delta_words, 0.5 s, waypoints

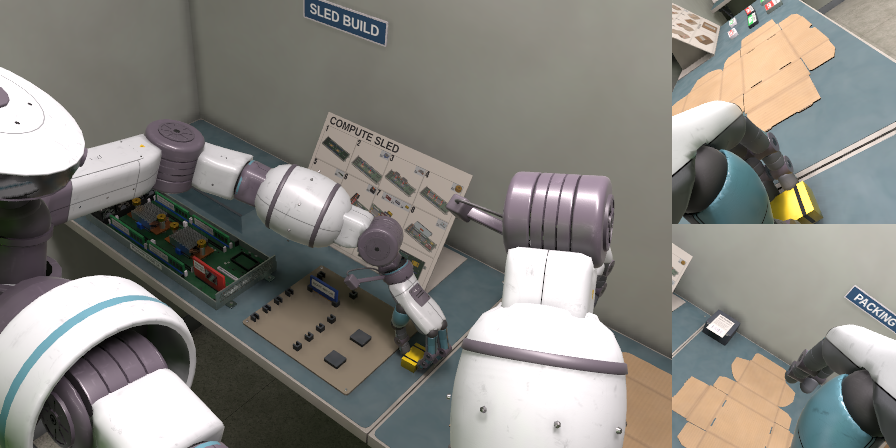R 266 601 614, 0 100 0, 67 0 75, 119, tips 21 -14 152, 30 130 154, 6 130 155. L 191 1108 1031, 0 100 0, -80 0 59, 26, tips 22 -34 153, 34 -80 155, 9 -81 154. Base. Camera 1133, 1 60 80, 100 -2 0

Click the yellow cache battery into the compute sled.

R right 0t500500500i500500500 L up 30 close 15t502476493i498512497m499511496 B500500500
